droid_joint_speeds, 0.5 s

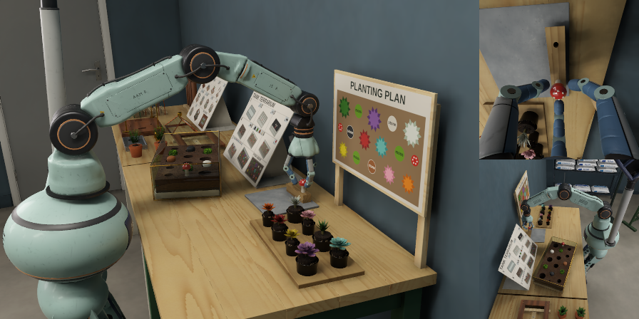R joints -1 57 59 0 59 31, 655 8 75, 0 0 -100, 87 -50 0, 36, tips 0 -26 146, 22 13 147, -23 13 146. Torso joints 317. Base. Camera 60 -1293 626, 27 91 -32, 95 -30 -4

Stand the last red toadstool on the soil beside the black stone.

[0.00, 0.00, 0.00, 0.00, 0.00, 0.00, 0.93, 0.000, 0.012, -0.001, -0.014, -0.008, 0.000, 0.013, -0.007, 0.000, 0.000, 0.000, 0.000, 0.000]
